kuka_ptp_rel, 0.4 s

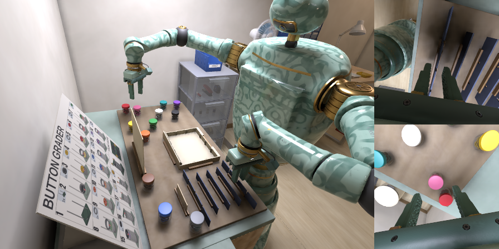R joints 113 61 -109 89 -114 100 -136, 515 -400 130, 0 0 -100, 76 65 0, 58. L joints 92 46 -100 137 107 -100 28, 326 160 52, -1 -1 -100, 100 -8 0, 22. Torso joints 304. Base. Camera 729 470 552, -42 -72 -55, -89 45 9

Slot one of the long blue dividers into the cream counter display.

L: PTP_REL {A1 -2.12, A2 -0.23, A3 -0.63, A4 -1.00, A5 -2.70, A6 0.77, A7 -0.71}
L: GRIP(15.7)
